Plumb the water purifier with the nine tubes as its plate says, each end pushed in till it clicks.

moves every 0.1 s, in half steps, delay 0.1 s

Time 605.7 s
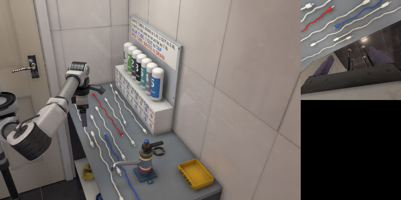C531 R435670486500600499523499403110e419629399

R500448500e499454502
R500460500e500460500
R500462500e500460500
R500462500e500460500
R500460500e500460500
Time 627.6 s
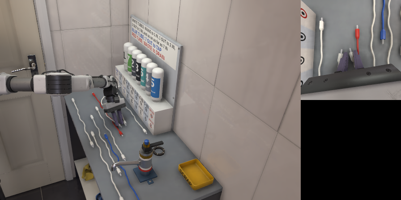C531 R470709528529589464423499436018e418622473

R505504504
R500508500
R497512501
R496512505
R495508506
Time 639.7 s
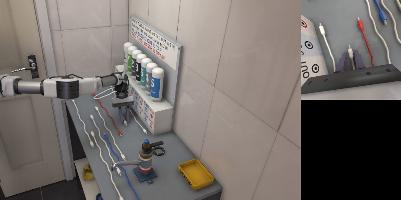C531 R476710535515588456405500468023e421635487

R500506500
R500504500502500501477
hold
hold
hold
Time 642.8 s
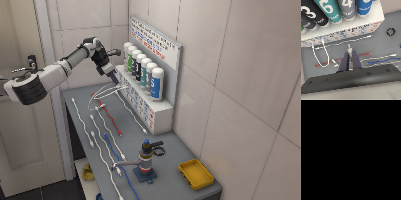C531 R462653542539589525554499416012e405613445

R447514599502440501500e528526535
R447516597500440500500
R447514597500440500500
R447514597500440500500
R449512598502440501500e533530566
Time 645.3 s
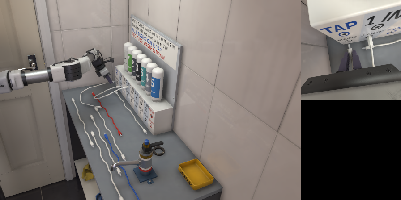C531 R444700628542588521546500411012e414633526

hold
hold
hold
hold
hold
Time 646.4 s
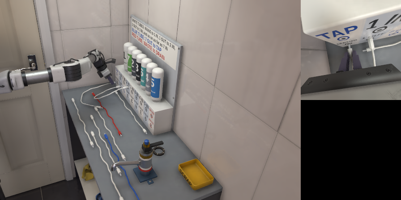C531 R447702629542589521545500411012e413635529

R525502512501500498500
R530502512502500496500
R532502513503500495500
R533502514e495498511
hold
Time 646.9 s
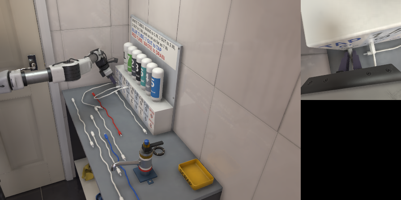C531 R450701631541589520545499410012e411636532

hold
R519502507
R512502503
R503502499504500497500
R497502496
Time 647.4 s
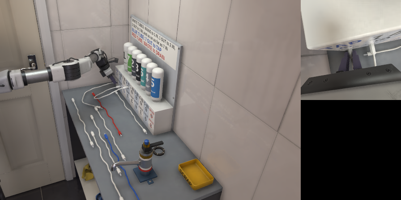C531 R450701631541589520545499411012e412635531

R495500496501500498500
hold
hold
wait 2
R495500496497500501511
hold
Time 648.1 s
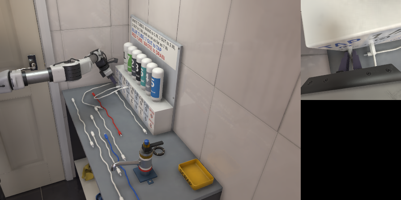C531 R450702631542588521545500411012e412635530

hold
R499500497500502500500
R498498499
R495492497
R486476482500504500500
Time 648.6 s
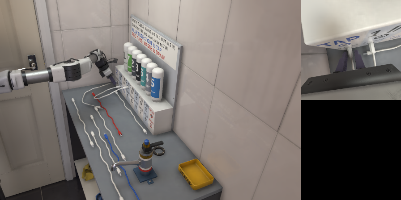C531 R449701630542588520544500410023e412635530

R474458461500514500500e513464468
R463452429500526500500e519452447
R458456398500536500500e522450431
R458470374499544502500e522460415
R460482364499546502500e519466414
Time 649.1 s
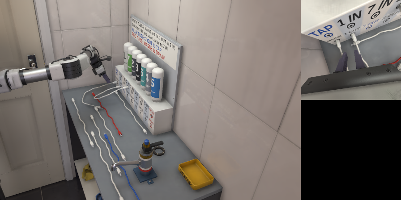C531 R441692614546588512526500404023e416627520

R462496360499546502500e515476412
R463506359499546502500e512486415
R466524362499548502500e508498422
R469546370498548499500e507510430
R476566398498540499500e506528450
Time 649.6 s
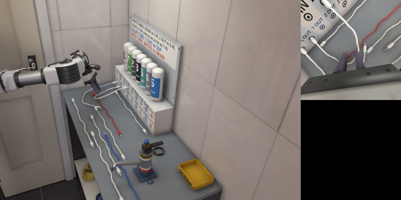C531 R432694579546589494487500401023e420621498

R487574439499530502500e505538480
R500562478499518502500
R509534500
R508510506
R505498504
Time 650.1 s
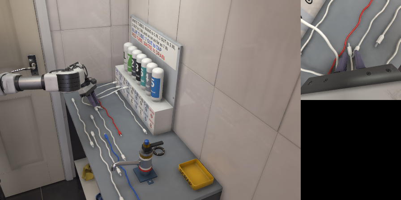C531 R431707569544588485468500405023e421629493

hold
hold
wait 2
R505500498500502500496
R513500495500504500500
R524502491500506500500
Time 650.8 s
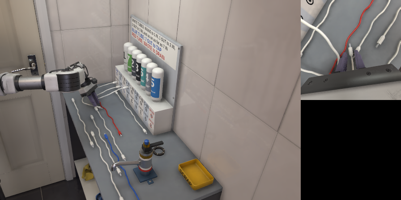C531 R433706569544588485467500405023e421629492

R529506490500508500500
R524512491
R513518495500504500500
R505516498
R502512501
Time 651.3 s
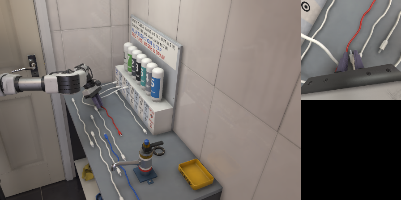C531 R437709567543588483463500407019e421630491

R496506503
R489504504
R484502506
R483504508e500498509
R483504508e499494511
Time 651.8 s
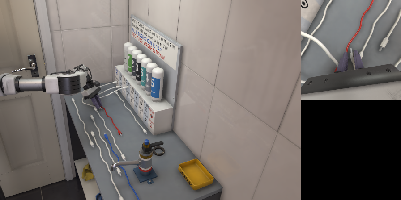C531 R435710568544588483463500407019e421632492

R484504506e499496511
R492508503e500504504
R500510500499500502481
hold
hold
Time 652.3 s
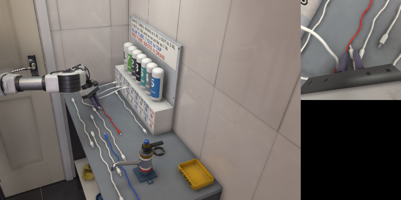C531 R433710569544588483463500407018e421631494

R503510499
hold
hold
hold
hold
R502502496
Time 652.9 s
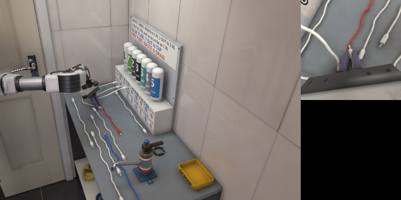C531 R434710569544588483463501407012e421631494

R502488496
R502458496
R500422500e497458488
R497390505e494440490
R497372512500496500500e490430493
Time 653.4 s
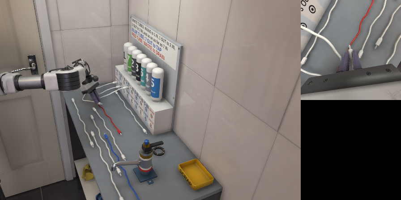C531 R434700569543588483463500407012e421627492

R491370524500482500500e487432494
R487382541500466500500e487438500
R491424571500456500500
R501466600499452502500
R528496617499448502500e499514562
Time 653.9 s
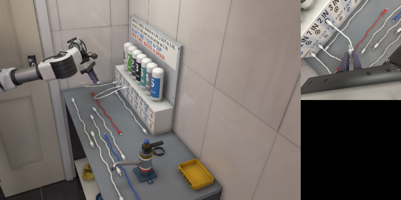C531 R432673583546589495491499400012e418613497

R555504621502446501500e499520559
R576516616503444499500e500534555
R580530607503444499500e501544549
R570550582501452498500e502548538
R551562555501462498500e502548523
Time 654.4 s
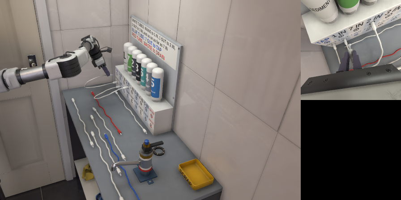C531 R448678610542589515536499407012e418621511

R529552527503478499500e503534512
R515532510e502518505
R505514503e501508503
Re501506503
hold
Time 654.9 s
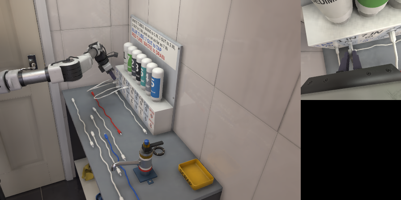C531 R452685614541589520545500411012e418626512

hold
hold
R505502503
R511502505
R514502507
R516500508
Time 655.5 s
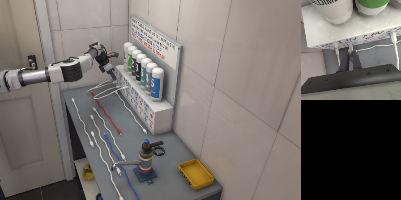C531 R453686614541589520545500411012e418627513

R520500509
R522500510
R525502512
R531502515502500496500
R531502515503500495500
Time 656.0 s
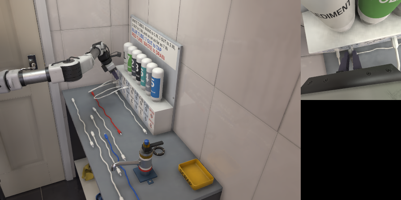C531 R456686616540590520545500411012e417628516

R535502514
hold
R530504512
R515504505
R506502501
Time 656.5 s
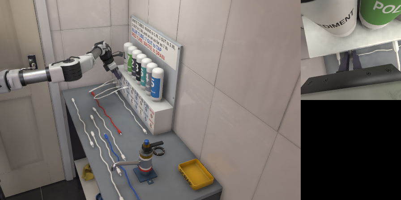C531 R458685617539590519545499411012e417629518

R499502497502500496500e502490492
R492502494
hold
R492502494
hold
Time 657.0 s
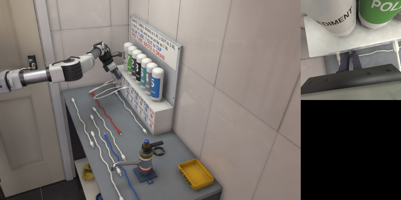C531 R458686617541589521545500411011e417627516

hold
hold
R489502495498500504512
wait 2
R495498496
R499496497
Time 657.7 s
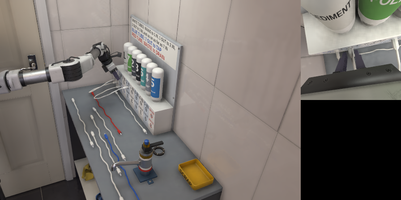C531 R457686616541589521545500411023e417627515

R497492496
R491480482500496500500
R484466459500486500500
R486460427500472500500
R489462397500460500500e513480365
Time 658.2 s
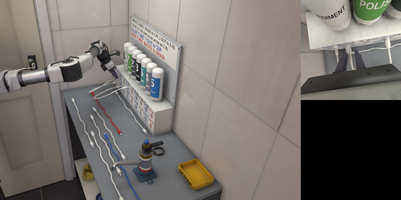C531 R454681611539589523551500414023e418625510

R492470377500454500500e505484345
R495478367500452500500e493498337
R497486366500450500500e482514343
R502492366500450500500e471526351
R503496367500450500500e461530362
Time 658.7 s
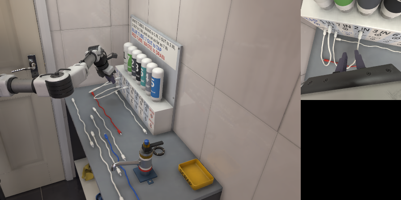C531 R453675580528589536581499441023e418623473

R502498366501450503500e454532374
R503502364499448502500e449540387
R504504365500450500500e446544399
R503510367500450500500e448544413
R503516367499450502500
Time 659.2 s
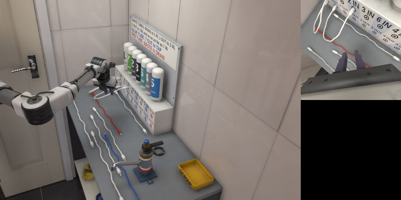C531 R454675543507589545599500484023e404634438

R503526368499450502500e452544442
R504534369500450500500e458540453
R504552376500450500500e463536462
R502570388499450502500
R502582412499454502500
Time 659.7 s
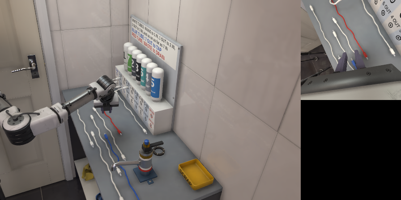C531 R454686511487589544596501528023e394645427

R500584445498462499500
R498570471498476499500e501532507
R499546488498488499500e502516505
R502522496e501506503
R499508502
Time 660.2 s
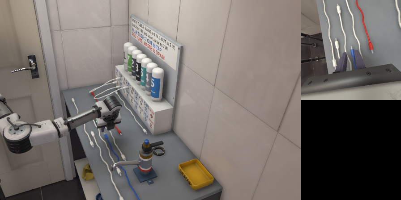C531 R454700503479589540589501546023e393652428

R499502502
hold
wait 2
R502508501
R504518502500502500500
R505532503
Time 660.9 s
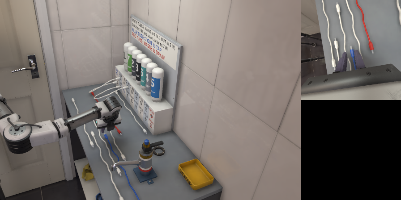C531 R455701503479589540589501545023e393653428

R506542501500502500500
R504542500e500514504
R502536501
R500524500
R500514500
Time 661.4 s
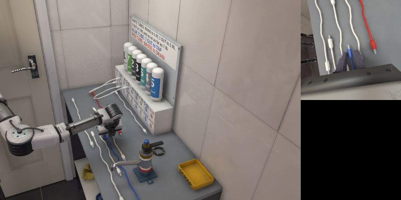C531 R455711503479589540590501545023e393657429

R501506498
hold
R500504500500500500477
hold
hold
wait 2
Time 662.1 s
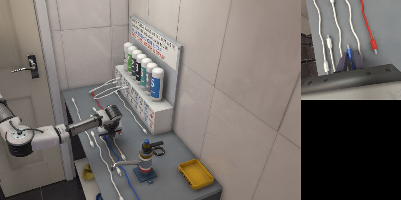C531 R456711503479589541590500545014e393658429

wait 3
R500496500
R498486504
R492460516
R485438533e509472500
R474418554e514458502
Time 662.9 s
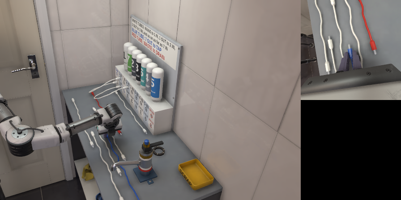C531 R455706505479589541590501544012e394655429

R465412574500502500500e520458509
R458412589500504500500e524458516
R455416594502506501500e525464521
R455420596502508501500e529462527
R453424599502508501500e534462536
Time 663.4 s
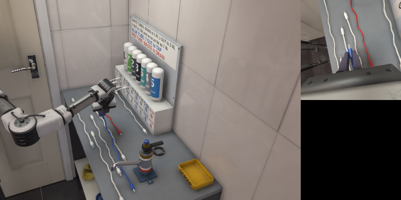C531 R446687523481589541591500542012e398646432

R457434606502508501500e539460547
R460444612502508501500e543464558
R470462619502508501500e547468569
R480484626502508501500e550478586
R498514625502510501500e548494591
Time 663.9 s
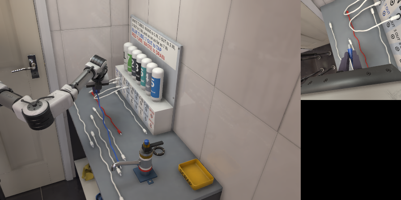C531 R435672553484589543594501535012e411636449

R511540621500510500500e542506593
R526566608500510500500
R538576598501508498500
R547570593501508498500e522528590
R548550591501512498500e517516590
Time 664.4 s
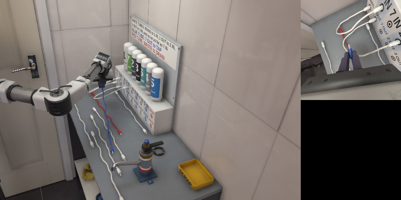C531 R439682579486589544596501528012e418639468

R543506573501526498500e510492567
R535464552501544498500e506466538
R527432528501556498500e502442514
R516424514500558500500e498436499
R516424508500556500500e496434503
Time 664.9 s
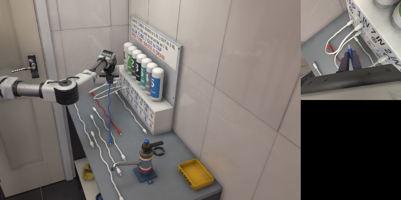C531 R449679596502589546600500496012e420632483

R520438505500554500500e496438509
R521494508500554500500e497468512
R524540509500554500500e500490522
R523574508500556500500e502504528
R519580507500558500500
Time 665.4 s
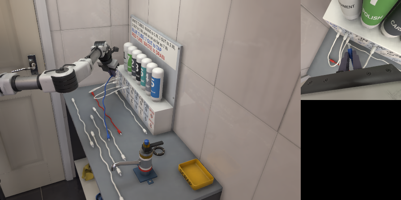C531 R453674598521588542589500455012e420624485

R515580505501560498500
R514580504500558500500
R514578504500552500500e501524545
R512572503500542500500e500526542
R508552502500528500500e500522529
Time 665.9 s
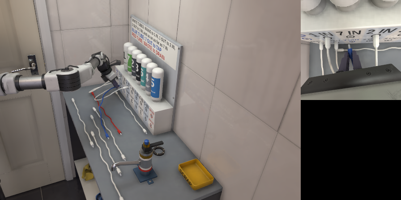C531 R458694599539588527557500418012e421629495

R504534500500518500500e499518515
R503514499e499506506
hold
hold
hold
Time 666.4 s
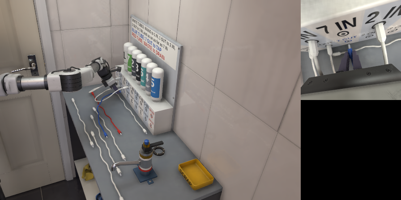C531 R459702600543588521545500411012e420632500

R500500500
hold
hold
R504502502
R509502504
R514502507
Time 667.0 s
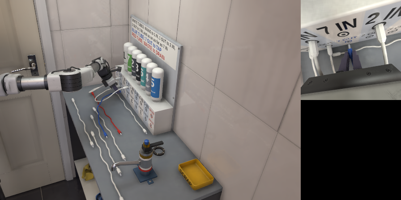C531 R459702600542588521545499411012e420632500

R516500508
R520500509
R521500512
R525500512501502498500
R529502514502500496500
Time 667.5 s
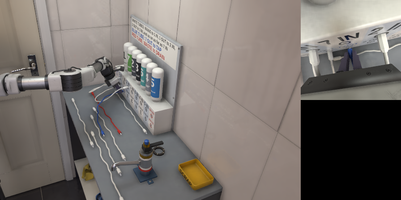C531 R463702602542589520544499410012e420634503

R531502515504500495500
R533502515505500494500
hold
hold
R520502509e500496500
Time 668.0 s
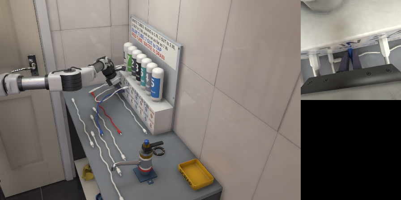C531 R464702602541589520544499410012e420635504

R513502506e501492498
R504502502503500495500
R498502499502500496500
R496500498
hold
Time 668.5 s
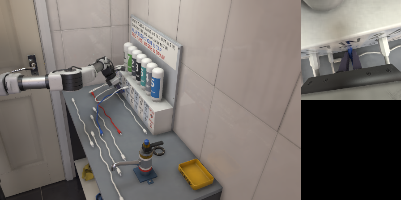C531 R464702602543588521544500410012e420633503

hold
hold
R496500498
hold
hold
R496500498499500502511
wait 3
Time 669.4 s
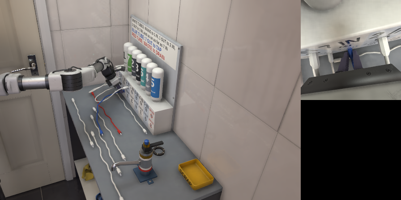C531 R464702602542588521544500410021e420633503

R498496499
R496490498
R493472492501506498500
R487448481500518500500
R478430458500534500500e498448477
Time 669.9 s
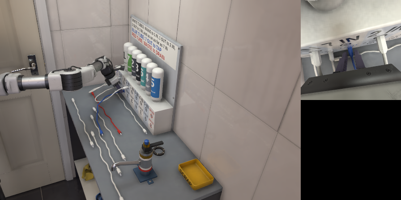C531 R463699601543588520543500410023e420632502

R473420432500548500500
R472428405500556500500
R474442386499558502500e494452437
R479460377499560502500e492458432
R479474371499560502500e491468431
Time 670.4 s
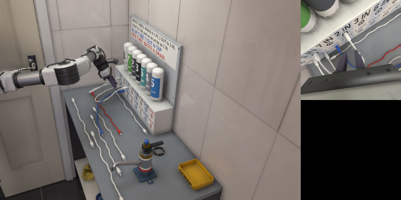C531 R457682583548588503505500400023e420619492

R480486369499560502500e490480429
R484494366499560502500e487484425
R486500367499562502500e484488426
R484508366499562502500e482494425
R483516368499560502500e481502424
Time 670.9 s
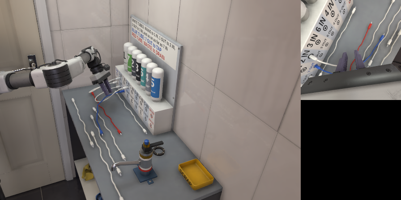C531 R452678547541588477450501413023e416613470

R484526371499560502500e480508426
R486542376499560502500e480518431
R486560385499560502500e482524440
R487574410499554502500
R490578442500544500500
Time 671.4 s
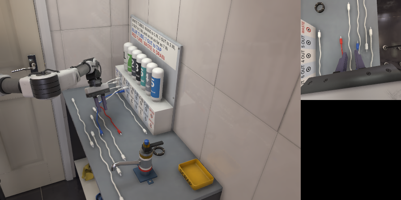C531 R449686519526589461416500445023e411616456

R494566471500530500500
R498544490
R501520498
R500508500
hold
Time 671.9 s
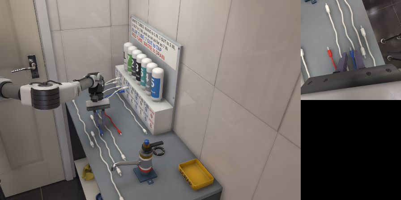C531 R447700511516589456406500465023e412625453

hold
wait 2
R500504500500500500495
R503512499500498500500
R504524497500496500500
R504530495500496500500e502510501
